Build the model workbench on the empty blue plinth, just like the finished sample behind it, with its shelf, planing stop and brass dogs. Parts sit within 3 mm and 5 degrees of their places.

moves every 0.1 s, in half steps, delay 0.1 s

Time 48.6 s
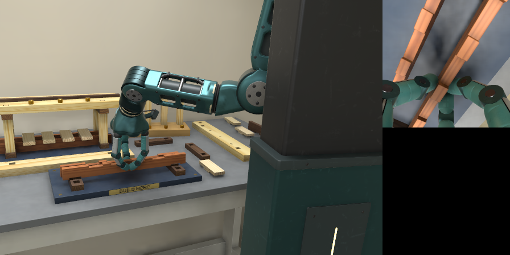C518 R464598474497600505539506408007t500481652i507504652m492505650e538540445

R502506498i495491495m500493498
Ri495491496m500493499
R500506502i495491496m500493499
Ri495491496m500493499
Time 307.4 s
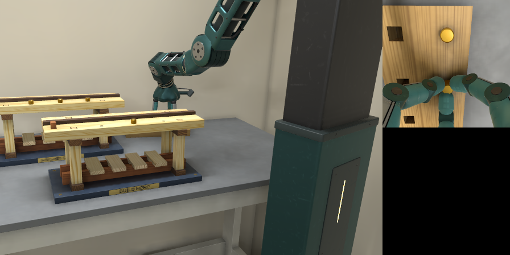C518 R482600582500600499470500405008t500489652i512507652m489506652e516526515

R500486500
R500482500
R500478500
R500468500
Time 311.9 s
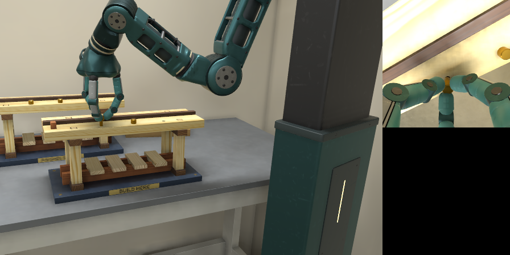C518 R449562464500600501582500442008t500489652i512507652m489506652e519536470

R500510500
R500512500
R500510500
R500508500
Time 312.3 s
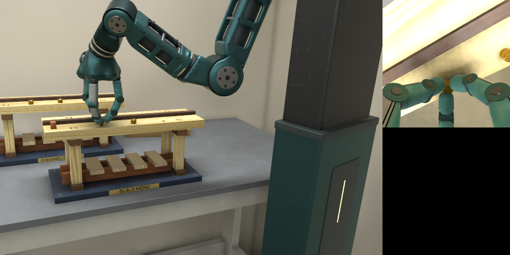C518 R449564464500600501582500442008t500489652i512507652m489506652e520536470

R500508500
hold
R500502500
hold
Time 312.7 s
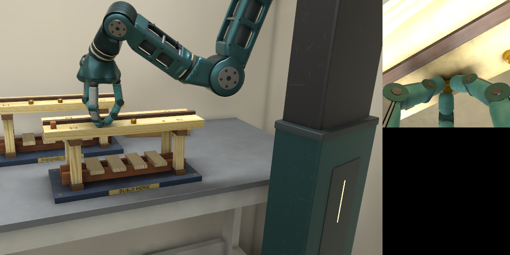C518 R449565464500600501582501442008t500489652i512507652m489506652e521536470

Rt500509496i487492493m512494493
Rt500507497i490494495m509495495
Rt500502499i497498498m503498498
Rt500499500i501500500m499500500
Rt500499500i501501500m499501500
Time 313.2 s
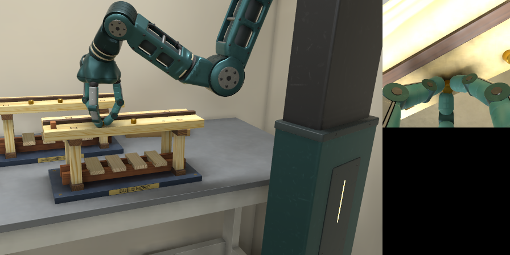C518 R449565464500600501582501442010t500488653i513507652m488507652e521536470

Rt500498500i501501500m499501500
Rt500497500i502501500m498501500
Rt500496500i503502500m497502500
Rt500496500i504502500
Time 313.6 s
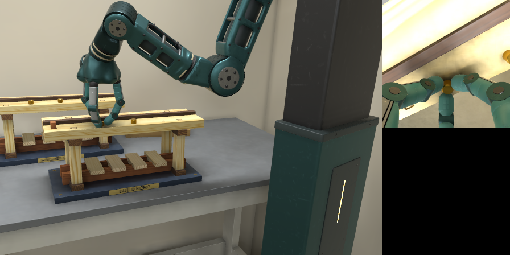C518 R449565464500600501582501442014t500486652i514508652m487508652e521536470

Rt500496500i504502500m499500500
hold
hold
R500498500i500500501
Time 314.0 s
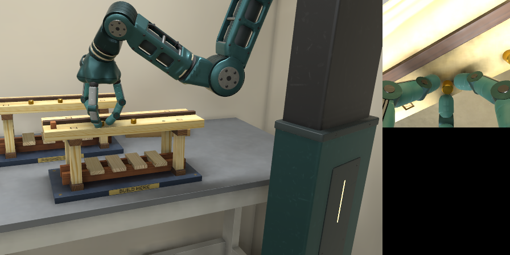C518 R449565464500600501582500442020t500482652i518510652m485509652e521536470

Ri499499500
R498496501
Ri498499500
R500496500m499500500
hold
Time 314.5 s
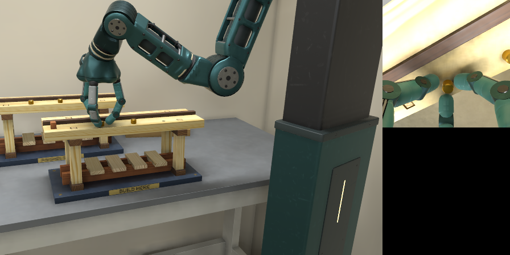C518 R449565464500600501582500442020t500482652i516509652m485509652e521536470

hold
hold
R501484502
R504468509500502500500t500497500i503502500m497502500
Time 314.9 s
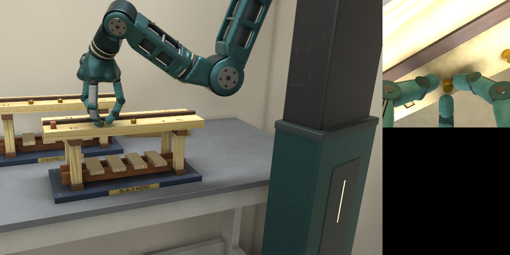C518 R449564464500600501582501442020t500482652i516509653m485509652e520536470

R513466532500510500500
R521480559500518500500
R533496588500526500500
R544506612500532500500
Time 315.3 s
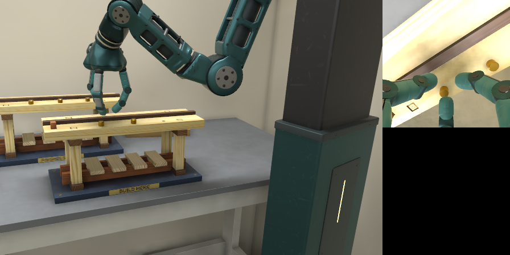C518 R453559475500600501574501433026t500479652i519511653m482511652e522537473

R549512623500536500500
R550512625500536500500
R548512625502536499500
R547512624502536499500
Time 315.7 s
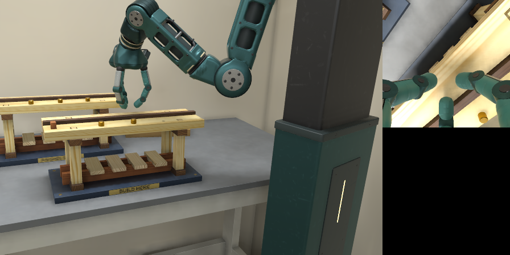C518 R464561500499600500555500416026t500479652i519511653m482511652e529539479

R548512625502538499500
R549512627502538499500
R549512627502538499500
R549512627502538499500
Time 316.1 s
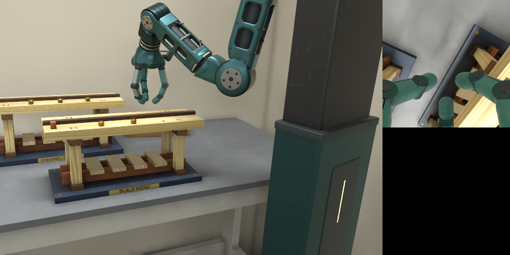C518 R474564526500600499530499405026t500479652i519511653m482511652e531539484

R548512625502536499500
R547512626502536499500
R547512626502538499500
R547512626502538499500
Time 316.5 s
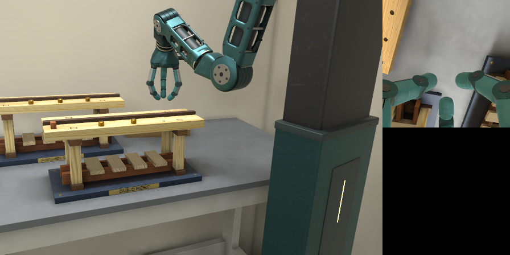C518 R485566552500600499504499400026t500479652i519511653m482511652e528537494

R547514626502536499500
R546518624502536499500
R541538609504532498500
R533562588504526498500
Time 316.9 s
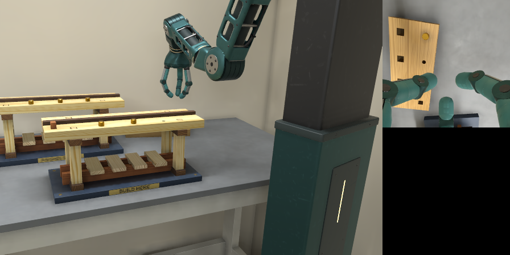C518 R494571577500600499479499402026t500479652i519511653m482511652e525532507

R520586557503516501500
R511596532503510501500
R503580512
R497554504
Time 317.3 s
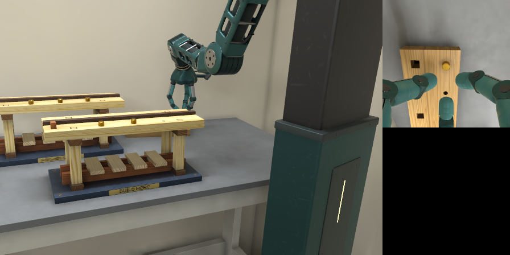C518 R498589585500600499470499404026t500479652i519511653m482511652e525530512

R497528499
hold
hold
hold
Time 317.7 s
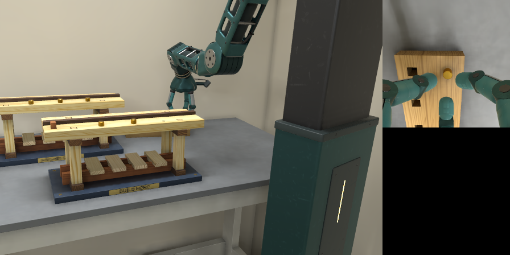C518 R498592585500600500471500404026t500479652i519511653m482511652e525531511

R499518498
R499536498
R499544498
R500538500t500502500i497498500m502499500
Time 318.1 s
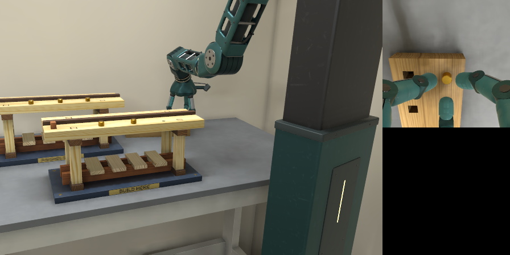C518 R497598585500600500471500404026t500479652i519511653m482511652e525530512

R500522500t500505500i495497500m504498500
R500508500
Rt500505500i495497500m504498500
Rt500505500i495497500m504498500
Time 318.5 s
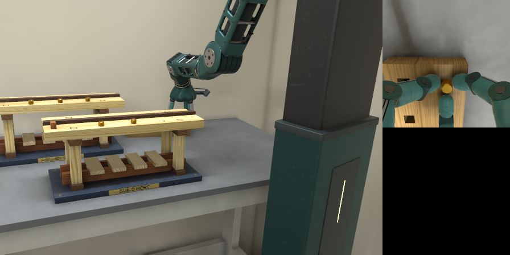C518 R498601585500600500471500404017t500484652i514508653m485509652e525530512

Rt500505500i495497500m504498500
Rt500505500i495497500m504498500
Rt500499500i499500499m502499500
Rt500504498i494497497m504497498
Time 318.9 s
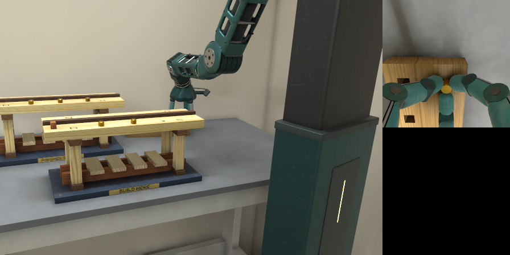C518 R498601585500600500471500404011t500486653i512507653m488507653e525530512

Rt500508496i490494494m509495495
Rt500511494i486492492m512493492
Rt500510495
hold
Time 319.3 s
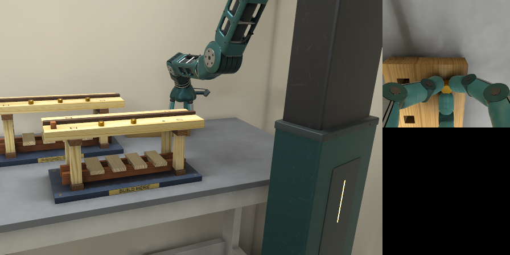C518 R498601585500600500471500404009t500488652i511506652m489507652e525530512

Rm511494494
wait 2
R500498500
R500494500
R498490501
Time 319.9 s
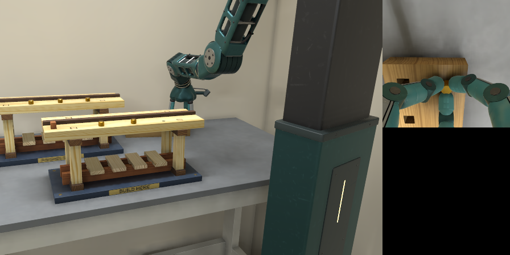C518 R498601585500600500471500404009t500488652i511506652m489507652e525530512

R498486501
R500482500
R499478498
R500474500
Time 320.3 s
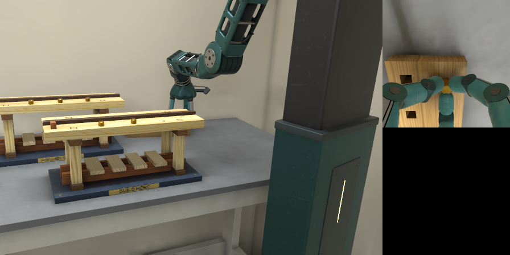C518 R498597585500600500471500404009t500488652i511506652m488507652e525531511

R500472500
R500472500
R502474499
R502484499
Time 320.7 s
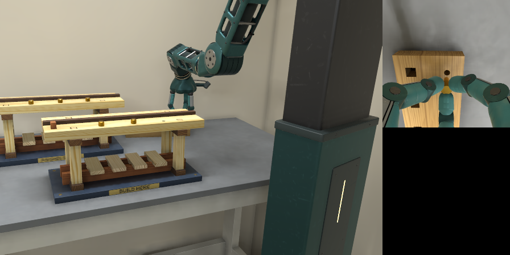C518 R497592585500600500471500404009t500488652i511506652m488507652e525531511

R500494500
hold
hold
hold
B499500500
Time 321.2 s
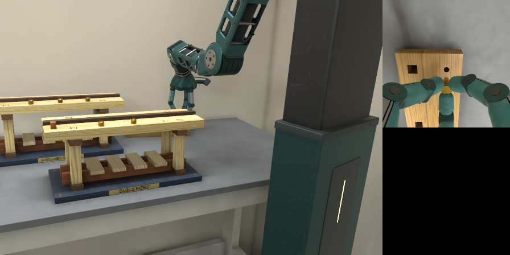C518 R497590585500600500471500404009t500488652i511506652m488507652e525531511

B492500503
B479500508
B463500511
B450500511
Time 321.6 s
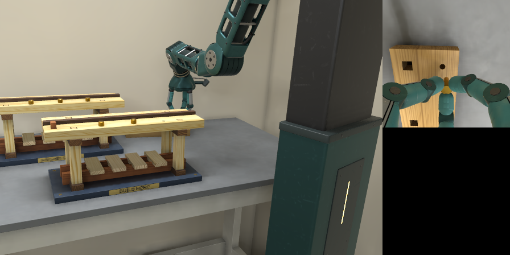C518 R496591580500600499474499403009t500488652i511506652m488507652e529531504

B443500515
B439500518
B440500518
B446500518
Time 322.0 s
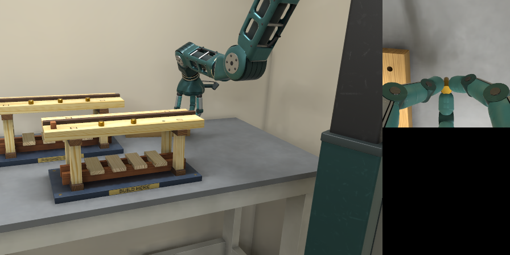C518 R507590557500600500479500402009t500488652i511506652m488507652e543531484

B457501515
B470501509
B485501504
hold
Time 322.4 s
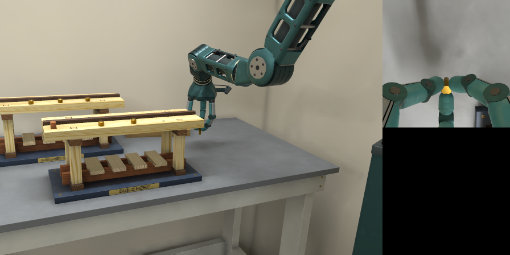C518 R515590543500600500483500401009t500488652i511506652m488507652e551531473

hold
hold
hold
hold
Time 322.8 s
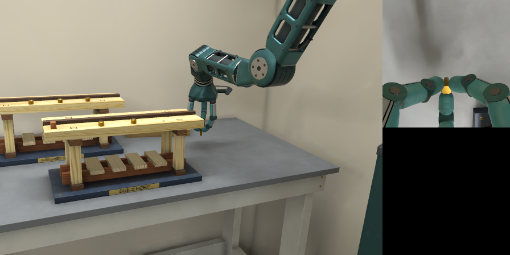C518 R514591544500600500483500401009t500488652i511506652m488507652e551531473

hold
hold
hold
R499484503 B500500500
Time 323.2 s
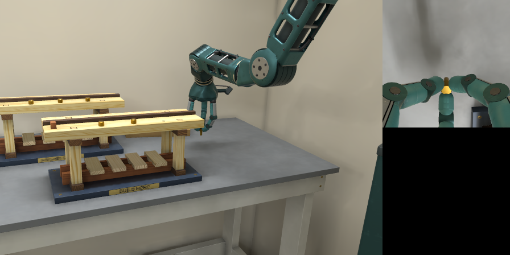C518 R514590543500600500483500401009t500488652i511506652m488507652e551531473

R500460500
R502428499
R501404496
R493392483500496500500
